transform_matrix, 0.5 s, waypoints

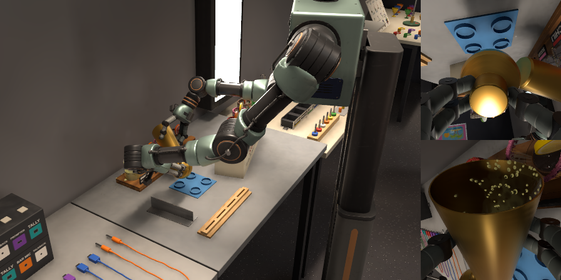R 565 -212 133, 38 56 -74, -42 -60 -68, 63, tips 0 -41 145, 12 40 146, -12 40 146. L 489 -24 141, -28 -78 -56, 88 -44 19, 30, tips 0 23 145, 12 -24 147, -12 -23 147. Base. Camera 102 1249 970, 18 -86 -48, -98 -20 0
right matrix: 0.822 -0.424 0.381 0.565 -0.570 -0.601 0.560 -0.212 -0.008 -0.677 -0.736 0.133; gripper: 0.063; thumb: 0.000 -0.041 0.145; index: 0.012 0.040 0.146; middle: -0.012 0.040 0.146
left matrix: 0.393 0.877 -0.276 0.489 0.439 -0.443 -0.782 -0.024 -0.808 0.185 -0.559 0.141; gripper: 0.030; thumb: 0.000 0.023 0.145; index: 0.012 -0.024 0.147; middle: -0.012 -0.023 0.147
base: 0.000 0.000 0.000

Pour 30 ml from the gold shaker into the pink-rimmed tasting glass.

right matrix: 0.822 -0.424 0.381 0.565 -0.570 -0.600 0.561 -0.211 -0.009 -0.678 -0.735 0.133; gripper: 0.048; thumb: 0.000 0.004 0.128; index: 0.012 0.001 0.135; middle: -0.012 0.003 0.136
left matrix: 0.393 0.877 -0.276 0.488 0.440 -0.443 -0.781 -0.024 -0.808 0.186 -0.560 0.142; gripper: 0.015; thumb: 0.000 -0.016 0.123; index: 0.012 0.009 0.132; middle: -0.012 0.011 0.132
